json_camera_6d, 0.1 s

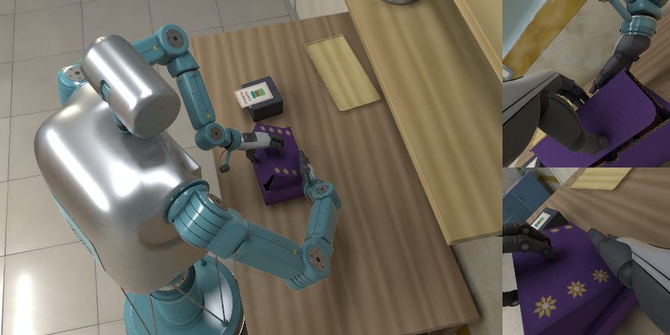R 96 14 1706, -84 -6 54, 51 -43 75, 30, tips 56 104 74, 27 143 97, 5 153 102. L 52 -37 1684, 36 41 84, -89 42 18, 62, tips 14 -8 124, 21 -85 125, 4 -84 125. Base. Camera 1543, -3 -53 -85
{"right": {"position": [0.096, 0.014, 1.706], "rotation": [-0.184, -0.900, -0.396, 0.508, -0.432, 0.745], "gripper": 0.030, "thumb": [0.056, 0.104, 0.074], "index": [0.027, 0.143, 0.097], "middle": [0.005, 0.153, 0.102]}, "left": {"position": [0.052, -0.037, 1.684], "rotation": [0.276, 0.812, -0.514, -0.893, 0.415, 0.176], "gripper": 0.062, "thumb": [0.014, -0.008, 0.124], "index": [0.021, -0.085, 0.125], "middle": [0.004, -0.084, 0.125]}, "base": [0.000, 0.000, 0.000]}

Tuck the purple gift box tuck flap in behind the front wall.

{"right": {"position": [0.095, 0.014, 1.706], "rotation": [-0.188, -0.899, -0.397, 0.501, -0.435, 0.748], "gripper": 0.030, "thumb": [0.056, 0.104, 0.074], "index": [0.027, 0.143, 0.097], "middle": [0.005, 0.153, 0.101]}, "left": {"position": [0.063, -0.037, 1.690], "rotation": [0.277, 0.812, -0.514, -0.891, 0.417, 0.179], "gripper": 0.059, "thumb": [0.015, -0.011, 0.124], "index": [0.021, -0.085, 0.125], "middle": [0.004, -0.084, 0.125]}, "base": [0.000, 0.000, 0.000]}
